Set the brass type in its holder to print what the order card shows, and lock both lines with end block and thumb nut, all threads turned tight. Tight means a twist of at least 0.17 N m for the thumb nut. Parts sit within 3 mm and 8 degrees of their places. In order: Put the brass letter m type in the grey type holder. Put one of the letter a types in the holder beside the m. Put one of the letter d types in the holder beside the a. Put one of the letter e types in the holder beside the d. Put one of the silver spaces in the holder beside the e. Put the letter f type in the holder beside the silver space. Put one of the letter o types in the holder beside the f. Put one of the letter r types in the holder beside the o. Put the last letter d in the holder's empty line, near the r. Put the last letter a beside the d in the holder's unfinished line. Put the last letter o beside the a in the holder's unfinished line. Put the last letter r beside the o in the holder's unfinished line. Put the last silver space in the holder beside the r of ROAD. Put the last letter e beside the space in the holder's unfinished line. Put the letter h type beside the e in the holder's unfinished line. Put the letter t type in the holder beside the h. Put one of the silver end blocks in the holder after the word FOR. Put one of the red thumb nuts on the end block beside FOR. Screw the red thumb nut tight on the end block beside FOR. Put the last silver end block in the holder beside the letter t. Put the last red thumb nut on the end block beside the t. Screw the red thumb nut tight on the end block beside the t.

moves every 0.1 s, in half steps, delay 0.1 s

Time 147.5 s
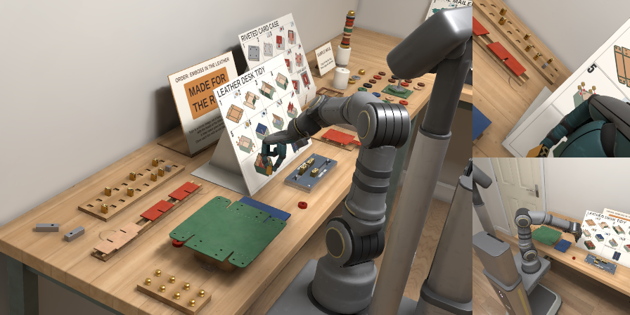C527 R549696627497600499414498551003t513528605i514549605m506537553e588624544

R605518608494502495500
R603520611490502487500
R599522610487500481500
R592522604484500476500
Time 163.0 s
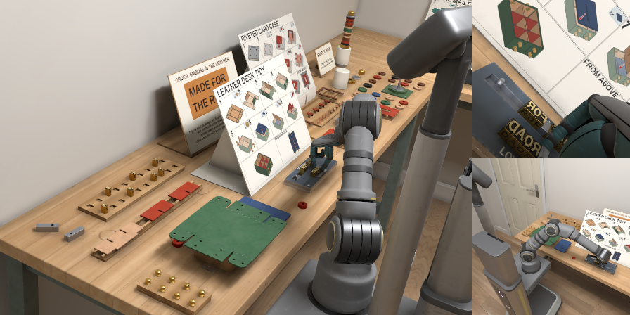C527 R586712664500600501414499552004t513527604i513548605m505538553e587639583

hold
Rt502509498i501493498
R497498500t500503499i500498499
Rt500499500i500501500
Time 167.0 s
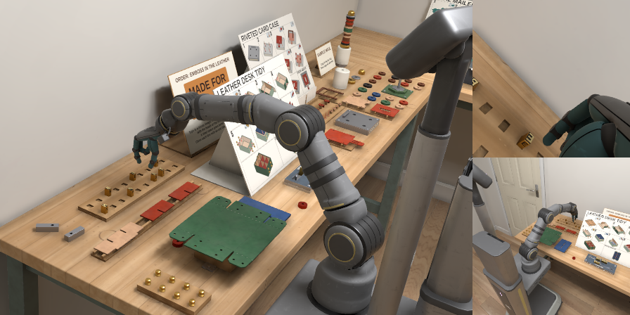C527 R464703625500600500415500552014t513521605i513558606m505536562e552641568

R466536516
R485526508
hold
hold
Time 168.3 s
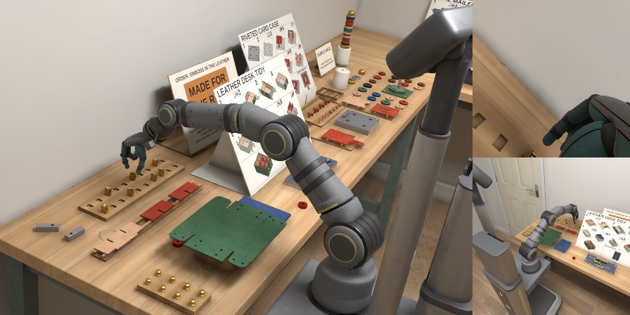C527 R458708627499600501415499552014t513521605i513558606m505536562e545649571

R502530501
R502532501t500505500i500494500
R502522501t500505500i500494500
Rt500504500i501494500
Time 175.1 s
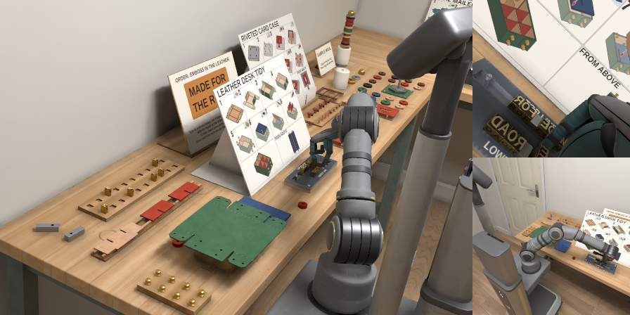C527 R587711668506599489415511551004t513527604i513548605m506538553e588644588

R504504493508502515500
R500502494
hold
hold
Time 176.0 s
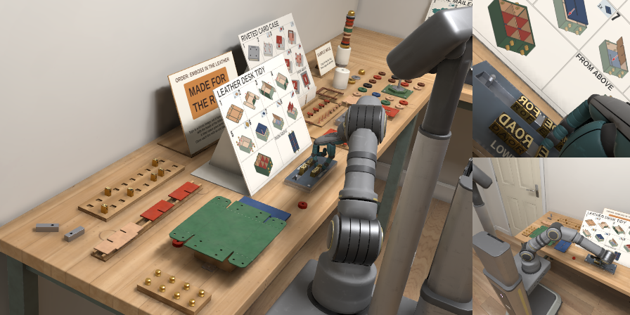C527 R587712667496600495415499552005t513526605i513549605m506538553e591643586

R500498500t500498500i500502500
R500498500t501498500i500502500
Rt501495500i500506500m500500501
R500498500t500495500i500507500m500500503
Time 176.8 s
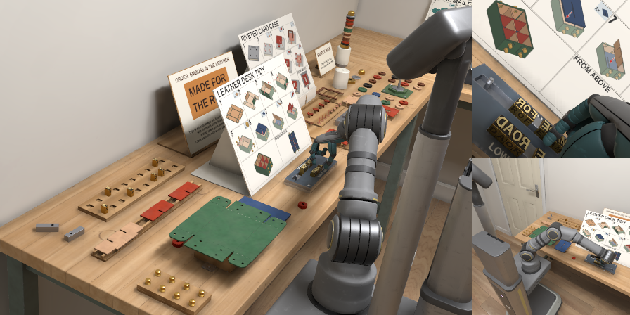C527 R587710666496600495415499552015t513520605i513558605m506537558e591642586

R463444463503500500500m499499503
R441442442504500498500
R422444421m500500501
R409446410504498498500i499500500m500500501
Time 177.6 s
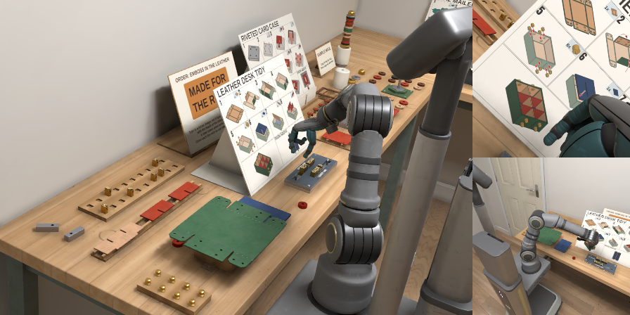C527 R566693645498600500415498552014t512521605i512558605m505536562e586627562

R392454408504498498500
R388456413504498498500
R383462419505498497500
R376470427507498498500
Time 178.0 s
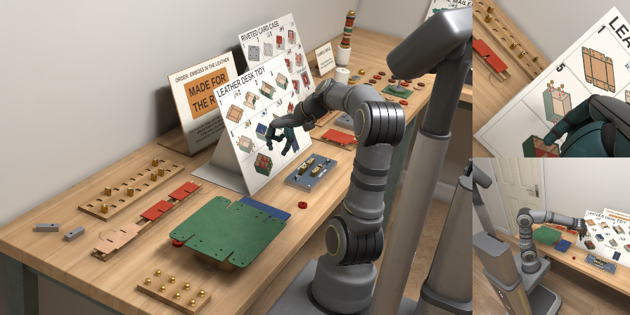C527 R548686631499600503414498551014t512521605i512558605m505536562e587624545

R367482440
R362494456504500498500
R358510479504500498500
R355524498504500498500
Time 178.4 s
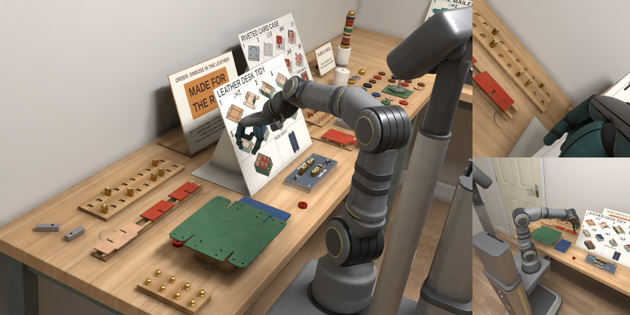C527 R527683621501600506414498551014t512521605i512558605m505536562e587624539

R360538517504500498500
R362546533
R368554545503502500500
R371556556503502500500
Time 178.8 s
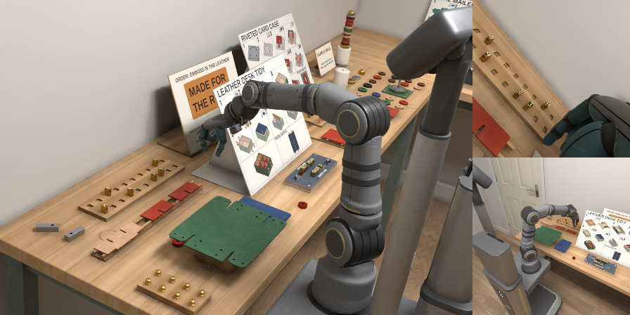C527 R505688624503600507414498551014t512521605i512558605m505536562e580625550

R378560564
R383560574503502500500
R390556580
R401552584503502500500
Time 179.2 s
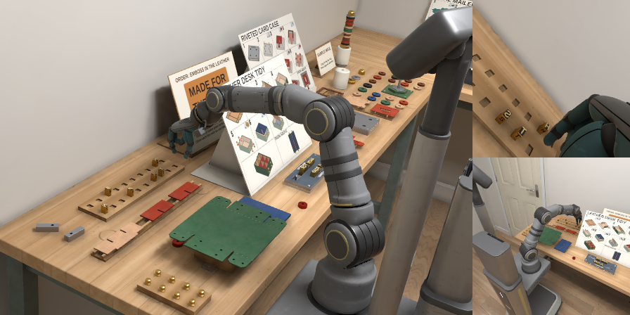C527 R485697634503600508414499552014t512521605i512558605m505536562e566633566

R417544582
R435536574503500500500
R458534553
R477534533
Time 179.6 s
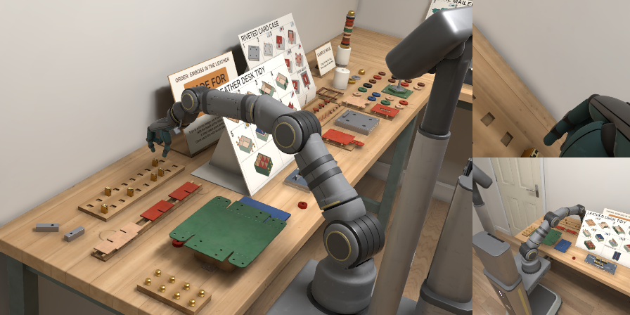C527 R471704646504600508415499552014t512521605i512558605m505536562e552648578

R491526516
hold
hold
hold
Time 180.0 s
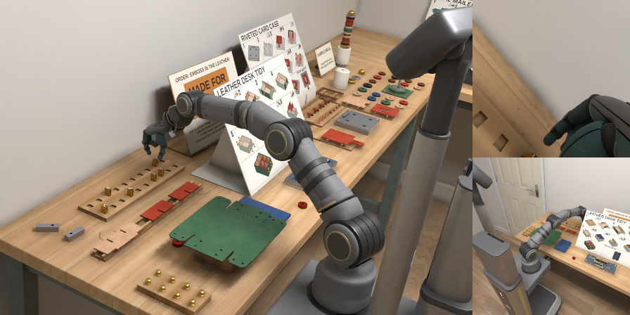C527 R469708649504600509414498552014t512521605i512558605m505536562e549654581

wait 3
R502498501
R503498503
hold
hold
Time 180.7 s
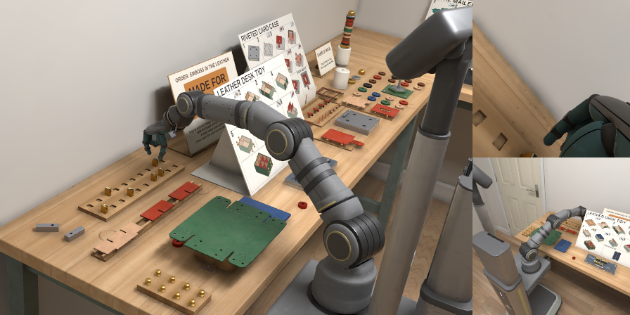C527 R470708649504599509414498552014t512521605i512558605m505536562e549654581

hold
R502518501t500504500i500496500
R503534503t500506500i500494500
R503536503t500506500i500494500
Rt500506500i501494500
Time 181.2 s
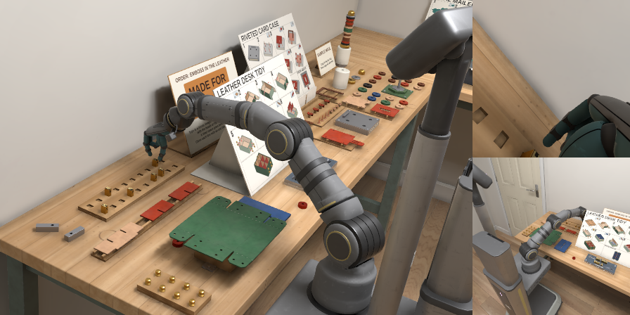C527 R470710649504599509414498552010t513524605i513555606m505536562e549654581

Rt500506500i501494500
Rt500501500i501494500
Rt501505498i501496498
R500502500t501509497i501492497m500500498
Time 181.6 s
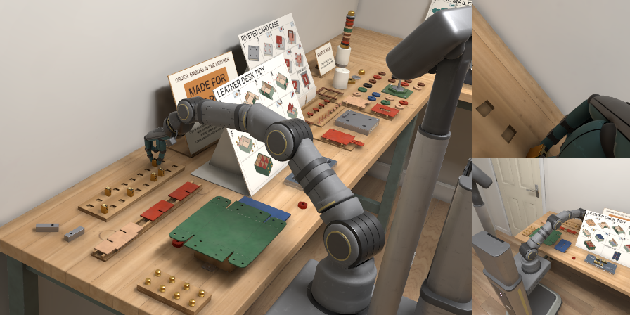C527 R470713649503599509414498552004t512527605i513551606m505536562e549655581

Rt501513495i501490495m500500497
R500498500t501512496
R500488500i502489496m500500497
R500472500
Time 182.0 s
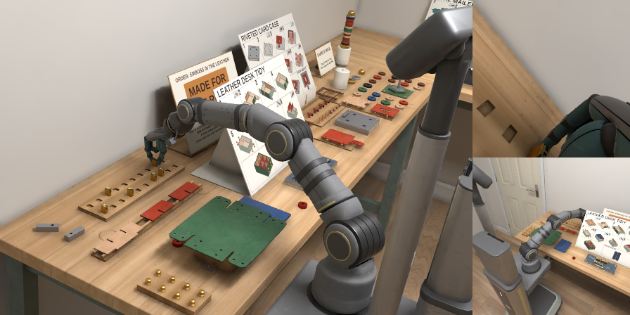C527 R470713649504599509414498552002t513529604i513550605m505537560e549655581

R503450497m500500497
R511432491
R533424470501502498500
R558428447m500500498
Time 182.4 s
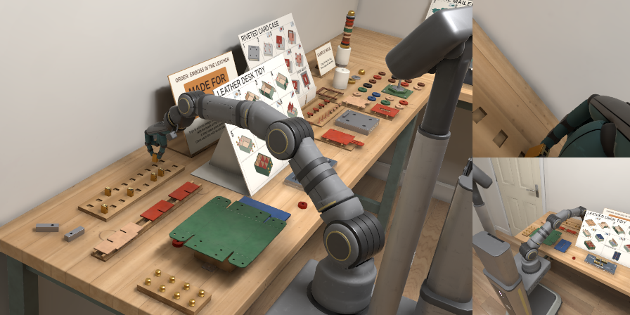C527 R470707649503599509414498552002t513529604i513550605m505537557e550653580

R580432424501504498500
R595436413501504498500
R605440410501504498500m500500498
R611444416500504497500
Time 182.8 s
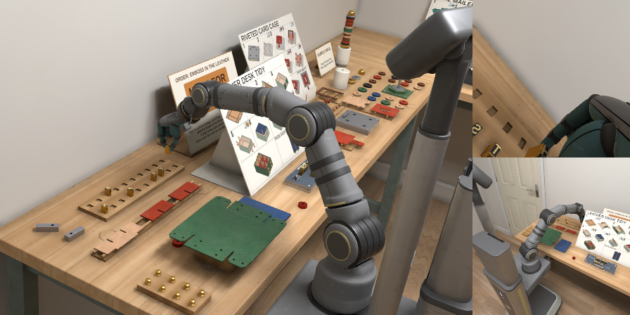C527 R481696639504599511415498553002t513529604i513550605m505537555e560638570

R617448424
R623450432500502497500m500501499
R630454445
R637462462498500499500
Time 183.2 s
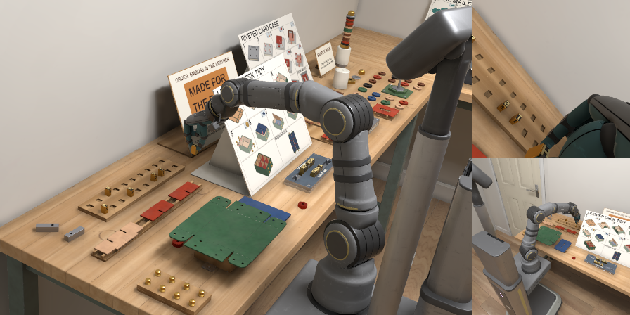C527 R499687626505599511416498555002t513529604i513550605m505537553e575626555

R642472487496498499500
R644484509
R642496534494496500500
R636506552496496502500
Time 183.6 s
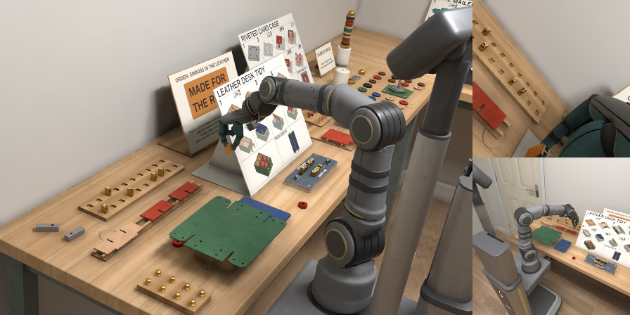C527 R522682622505599511416498554003t513529604i513550605m505538553e586624541

R631518569495498503500
R624526579495498503500
R618534587
R614538591496498502500
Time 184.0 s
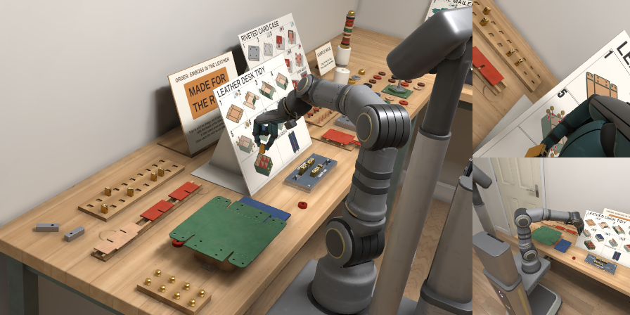C527 R543684631503600508415498553003t513529604i513550605m505538553e588624543

R610542593
R609544595496500499500
R606548595492498494500
R603548595490498487500
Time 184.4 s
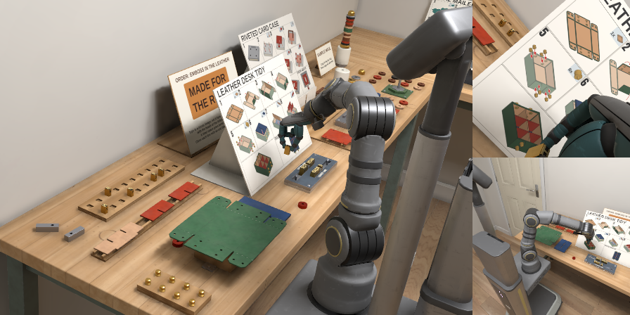C527 R561690646502600506415498552003t513529604i513550605m505538553e584626556

R601548594487498481500
R595546589485500477500t502512497
R587542576487502478500
R572538564490502484500
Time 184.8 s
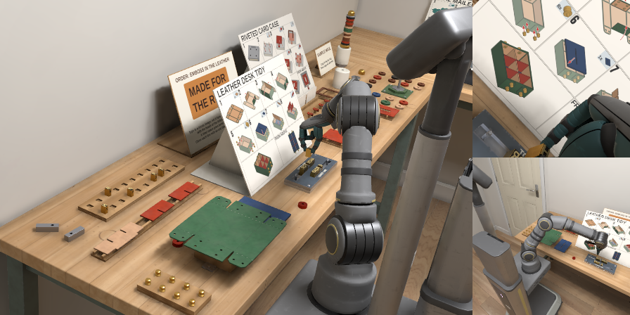C527 R578697661510599499414509551003t513529604i513550605m505538553e583634575

R550534543493500489500
R531532526
R514522512
hold
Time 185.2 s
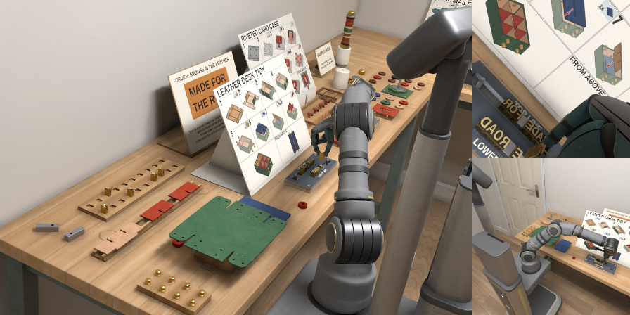C527 R588703669517598493416518550003t513529605i513550605m505538553e584643586

hold
hold
hold
hold
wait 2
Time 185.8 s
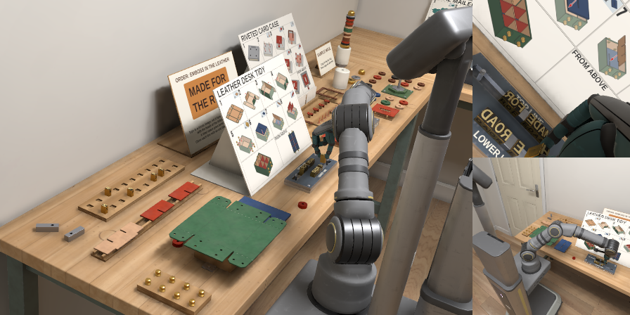C527 R589705670518598494416519550003t513529605i513550605m505538553e585643587

R497500500
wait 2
R498510499503500497500
R501520498505500497500
R501526498
R500524500
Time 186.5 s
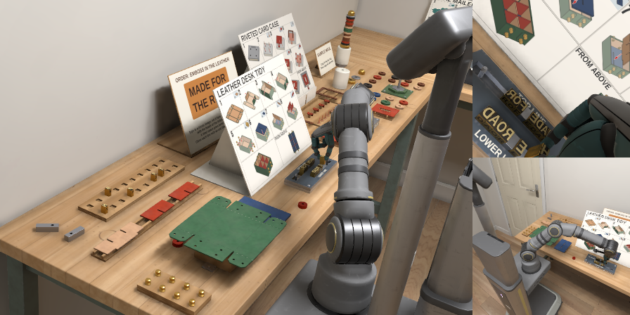C527 R589707670519598495416519551003t513529605i513550605m505538553e584643587

R497518500
R495514503
R493508502
R492504504502500501500
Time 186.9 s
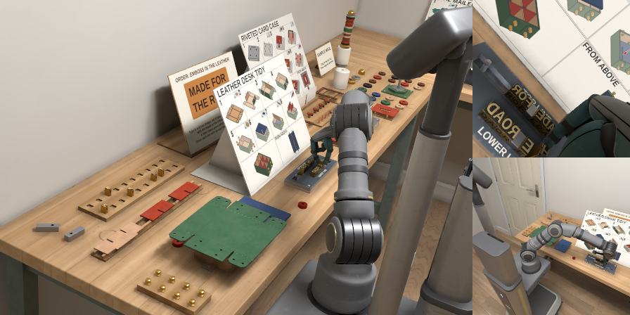C527 R588710670519598496416519551003t513529605i513550605m505538553e584643587

R496504499505500510500
R500506497509500518500
R505508494513500524500
R506508492515500526500
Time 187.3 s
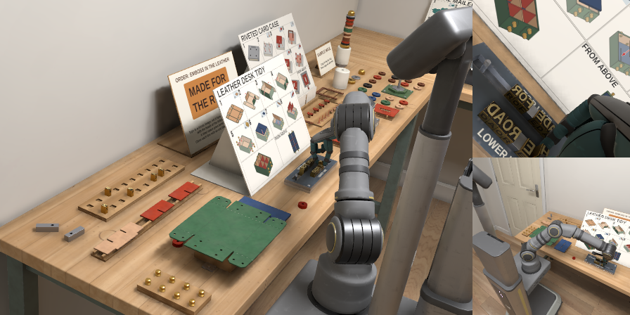C527 R588711670514599499415513551003t513528605i513550605m505538553e585643587

R505506491513500522500
R502504491508500515500
hold
hold
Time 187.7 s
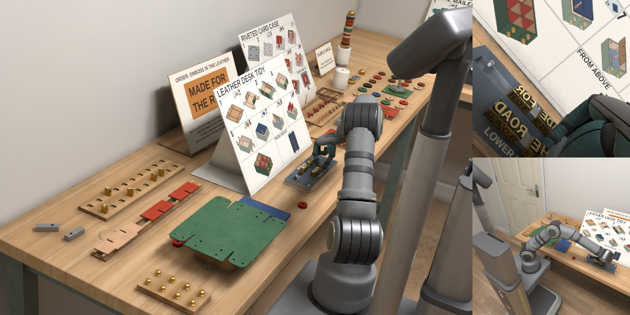C527 R589712669503600505414499552003t513528605i513550605m505538553e589641585

hold
hold
Rt501506498i501495499
R497498500t500499500i500499500
Ri500501500
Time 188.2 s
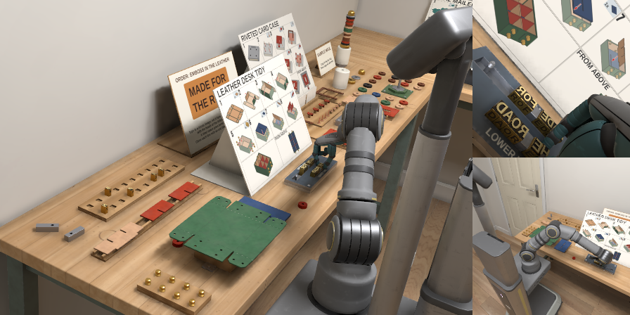C527 R589712668502600506414499552003t513528605i513550605m505538553e589641584

Rt500498500i500501499
R500498500t500498500i500502500
Rt501498500i500503500
Rt500494499i499506500m500499503
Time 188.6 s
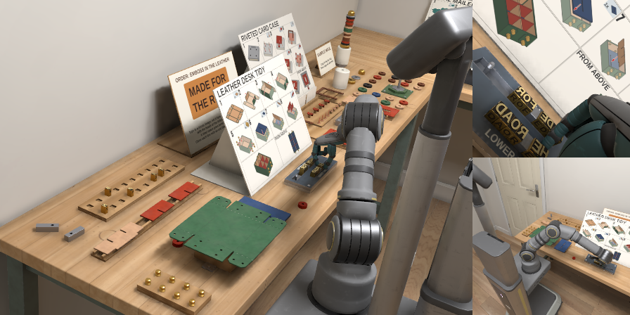C527 R588712668502600506414499552007t513526605i513552605m505538553e589641584

R500498500m500498504
R500490500t500496500m500499506
R497480500t500499500i500501500m500500505
R490464494
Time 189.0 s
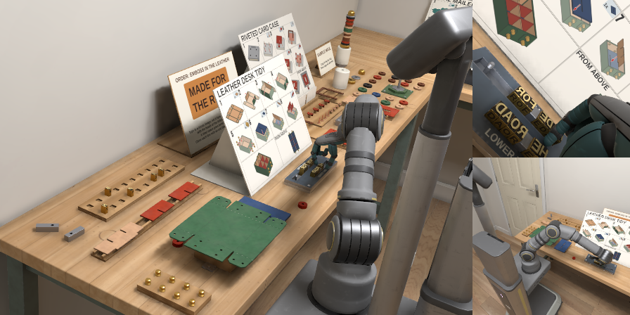C527 R589712668502600506414499552014t513521604i513558605m505536557e589641584

R479452485m500501503
R456452463m500500502
R431460442m500500502
R410466424499500502500
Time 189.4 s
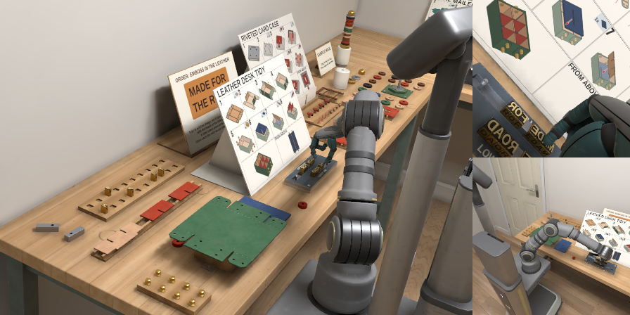C527 R586705666502600506414499552014t513521604i513558605m505537561e588637581

R397468411
R394468402
R392468398497500500500
R395468398
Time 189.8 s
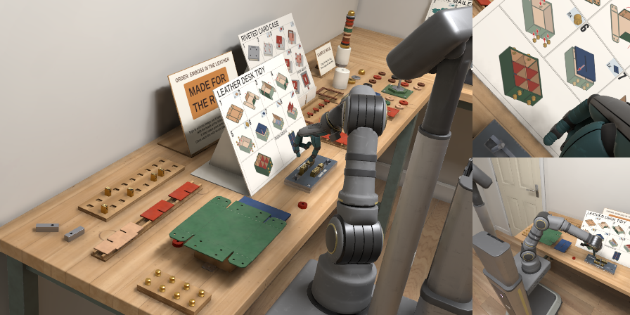C527 R571700653501600506414498552014t513521604i513558605m505536562e585629566

R395466398496500502500
R394466400
R392468401
R388470403
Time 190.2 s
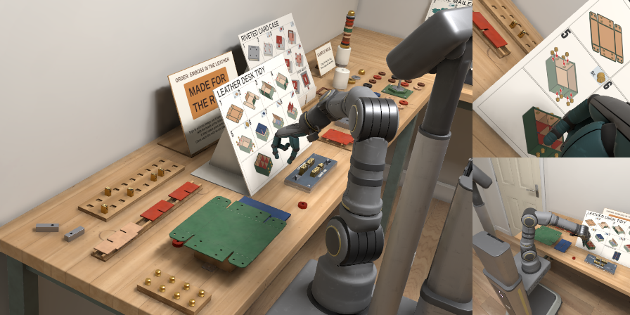C527 R554695637501600505415498552014t513521604i513558605m505536562e586624550

R383474409
R376480424499500502500
R369490441
R360502468497500503500
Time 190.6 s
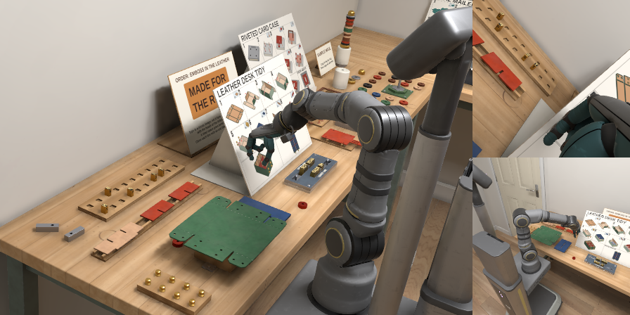C527 R535690622501600504415499552014t513521604i513558605m505536562e589624539

R356514491
R355526516
R358534535497500503500
R362540548
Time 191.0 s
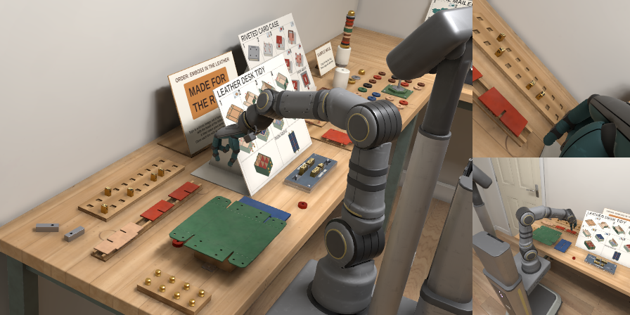C527 R513691618500600503415499552014t513521604i513558605m505536562e583624546

R367544561497500503500
R375546567
R384546569499500502500
R402546564
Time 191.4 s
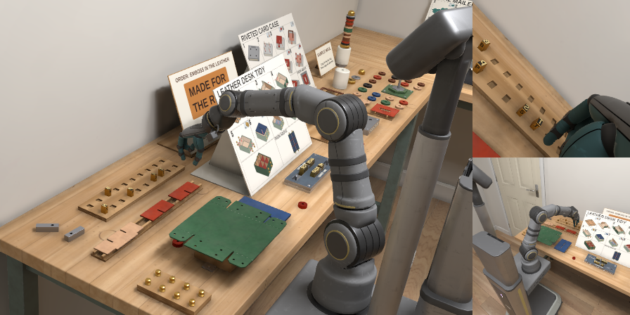C527 R491698627500600501415499552014t513521604i513558605m505536562e569630562

R421544553
R448542537
R471538522
R488528511500500500500
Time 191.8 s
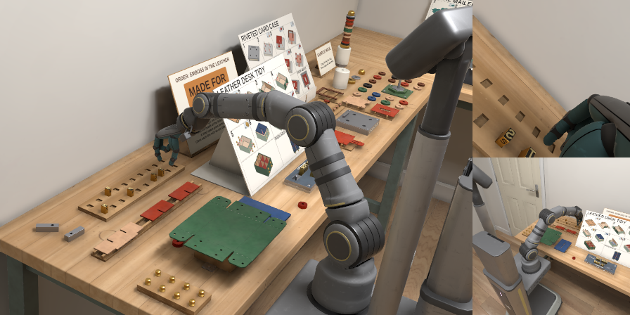C527 R477705635499600500415499552014t513521604i513558605m505536562e557640572

hold
hold
hold
hold
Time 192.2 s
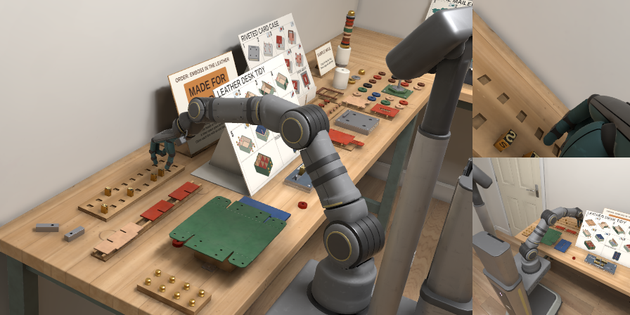C527 R475708636499600500415499552014t513521604i513558605m505536562e555642574

hold
hold
R500500503
hold
hold
R502498501
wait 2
R500516500t500505500i500495500
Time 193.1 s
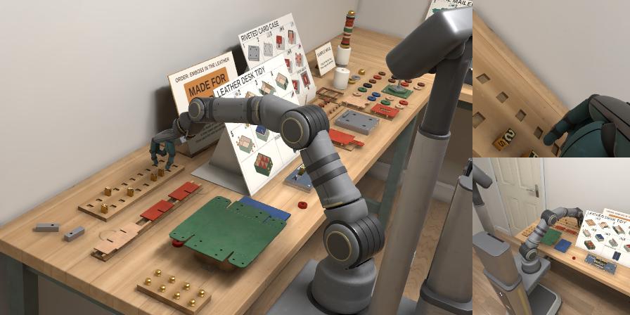C527 R476708637499600501415499552014t513521604i513558605m505536562e555643574

R500530500
R500532500t500505500i500495500
R500522500t500504500i500495500
Rt500504500i500495500
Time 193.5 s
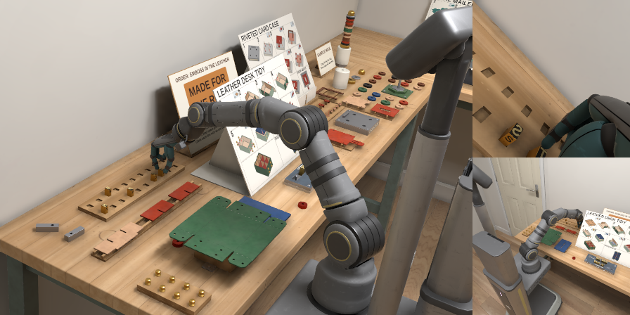C527 R476712637500600500415499552007t513526604i513553605m505536562e555643574

Rt500504500i501495500
Rt500502499i500498499
Rt500506498i501494498m500500499
Rt501510496i502490496m500500497
R502498501t501511497
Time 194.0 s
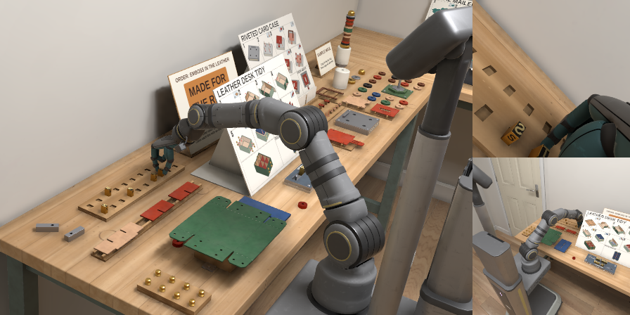C527 R475713637499600501415499552004t513527604i513550605m505537562e555644575

R502488501i502489496m500500497
R502472501m500500497
R503452500
R510434495i501490497m500500497
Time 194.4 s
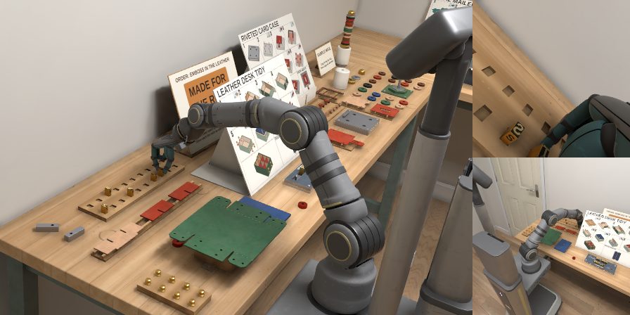C527 R476712637500600500415499552003t513528604i514550605m505537558e555643574

R532428480
R562428464
R588432449m500500498
R603436443500502500500
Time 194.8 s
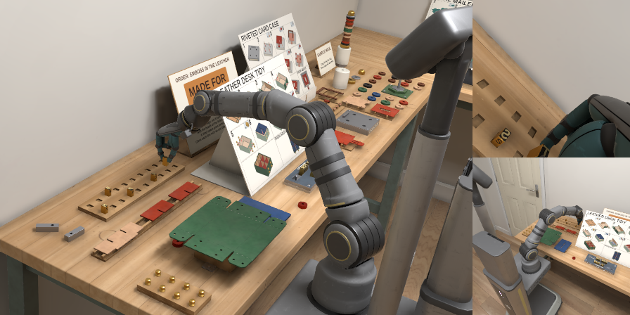C527 R480701634499600501415499552003t513528604i513550605m506537556e559638570

R612440442
R619444446m500501498
R624448453498502499500
R626452460
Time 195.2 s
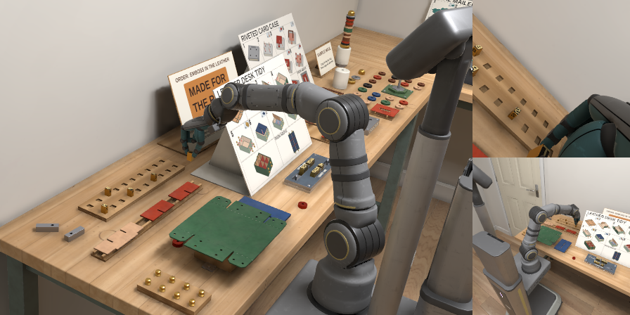C527 R497691625499600501415498553003t513528604i513550605m506537554e573628558

R631460475
R636468492
R635482517497500500500
R632496539
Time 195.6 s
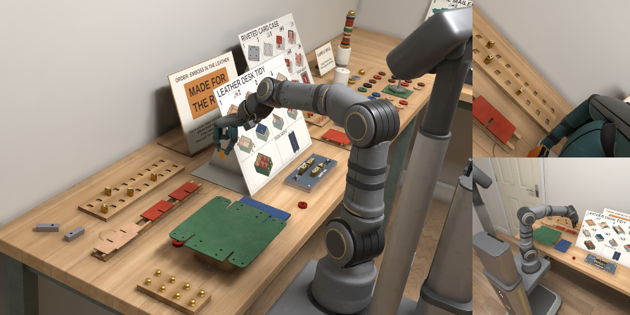C527 R517684620499600501415498553003t513528604i513550605m506538553e584624544

R621512561497500500500
R614524576497500500500
R608532586497500500500
R604536591496500502500
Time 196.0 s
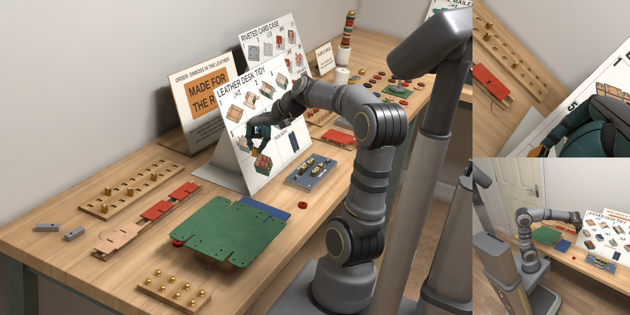C527 R538685628498600500415498553003t513528604i513550605m506538553e587624544

R601536594
R601538594497500500500
R601538594497500500500
R603538592496500499500
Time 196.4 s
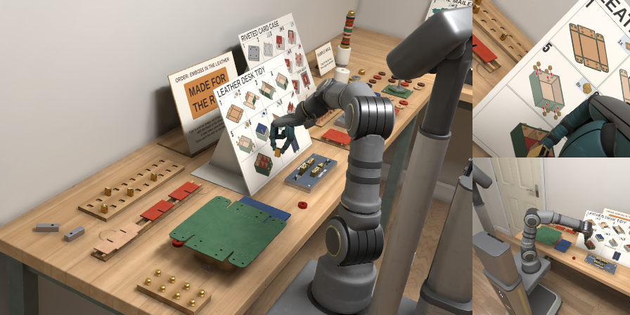C527 R554691642497600498415499553003t513528604i513550605m506538553e584626556

R604536591492498494500e510544603
R603536589490498487500
R599534587487498481500
R595534583485498477500
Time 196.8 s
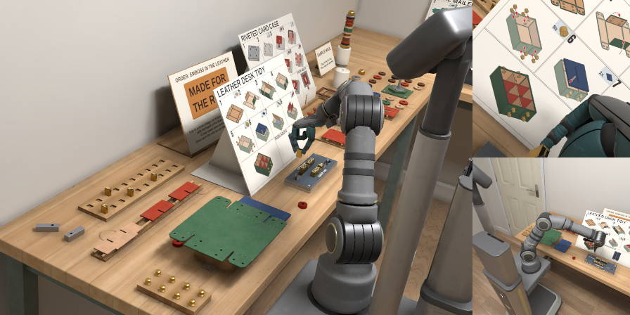C527 R571696657500600494415503552003t513528604i513550605m506538553e584632573

R584530571486498480500
R572526558490500484500
R550526540495500490500
R532526524
